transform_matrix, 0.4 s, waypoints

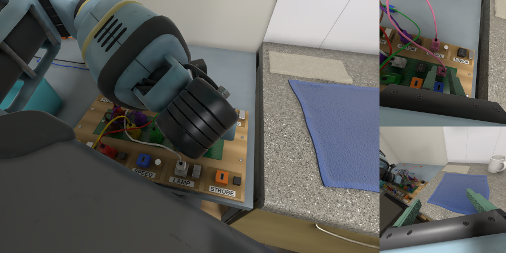R 413 -354 1100, 59 70 -40, 77 -64 1, 110. L 420 114 932, 56 14 -81, 27 -96 2, 29. Base. Head 28 55. Camera 190 34 1264, 51 27 -82, 47 -88 0
right matrix: 0.251 0.769 0.588 0.413 0.313 -0.639 0.703 -0.354 0.916 0.008 -0.401 1.100; gripper: 0.110
left matrix: 0.781 0.270 0.563 0.420 0.232 -0.963 0.140 0.114 0.580 0.021 -0.815 0.932; gripper: 0.029
base: 0.000 0.000 0.000
head: 0.489 0.961

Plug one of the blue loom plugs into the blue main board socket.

right matrix: 0.251 0.769 0.588 0.413 0.313 -0.639 0.702 -0.353 0.916 0.008 -0.402 1.100
left matrix: 0.901 0.411 0.142 0.434 0.407 -0.912 0.056 0.137 0.153 0.007 -0.988 1.015
